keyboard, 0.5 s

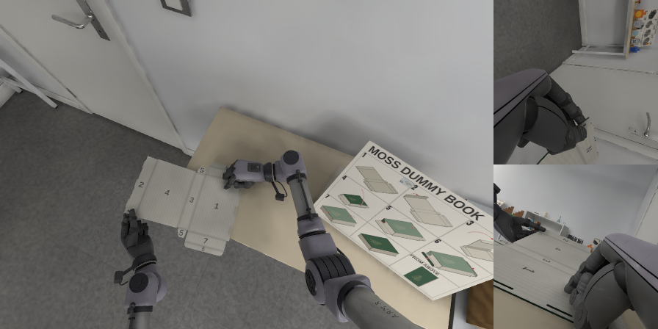R -64 783 229, -65 74 -16, -76 -63 18, 0, tips 21 44 80, 21 48 125, 5 44 74, -11 40 66, -27 38 60. L -350 736 129, -4 -28 96, 72 -68 -17, 0, tips 15 -39 123, 21 -53 125, 5 -49 123, -12 -41 57, -27 -39 52. Base. Head -8 69. Camera 792, 0 93 36, 100 0 0

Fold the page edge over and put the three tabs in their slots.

R> index 0 1 0 L> d18 r35 s4 i5 j20 little 0 -1 -1
